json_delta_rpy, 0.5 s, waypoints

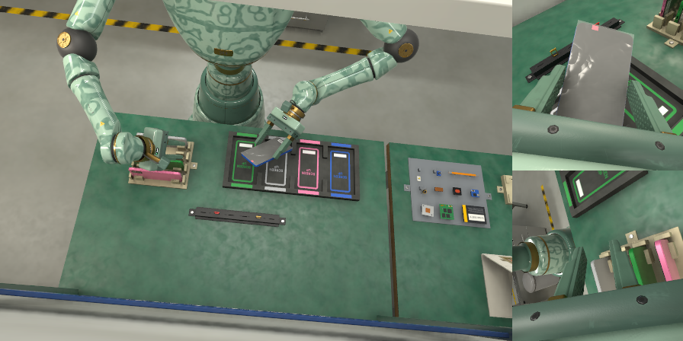R 467 -85 161, -39 54 -75, 87 -5 -49, 28. L 400 176 116, 77 -47 -43, -62 -70 -35, 74. Base. Camera 862 115 1131, -35 3 -94, -12 99 8

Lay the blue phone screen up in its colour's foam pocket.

{"right": {"position": {"x": 5.9, "y": -65.0, "z": -15.5}, "rotation": {"roll": 8.5, "pitch": -18.9, "yaw": 0.0}}, "left": {"position": {"x": 1.4, "y": 161.0, "z": -27.5}, "rotation": {"roll": -3.8, "pitch": 16.8, "yaw": 27.5}, "grip": 0.58}, "base": {"forward": 0.0, "left": 0.1, "turn_left": 0.0}}
